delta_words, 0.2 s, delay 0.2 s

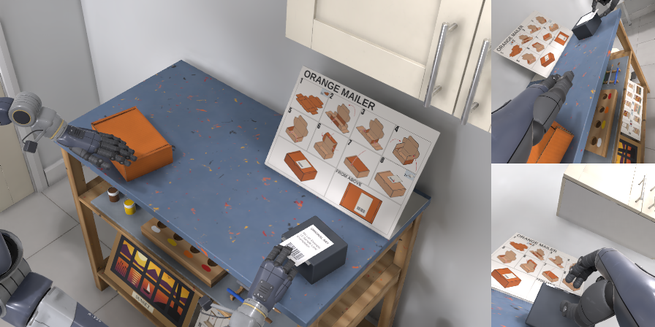R 83 1184 960, 43 34 84, 30 -93 22, 26, tips 15 26 124, 24 68 125, 6 67 125, -10 40 66, -21 39 60. L -389 1156 1230, 17 99 -1, -98 17 5, 30, tips 56 -104 74, 27 -143 97, 4 -154 102, -18 -145 97, -40 -123 85. Base. Camera 2039, 0 68 74, 100 0 0

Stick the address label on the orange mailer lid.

R right 18 away 14 tipaway 0 open 1t500500500i500500500m500500500r500500500l500500500 L right 0t500500500i500499499m500500500r500500500 B500500500
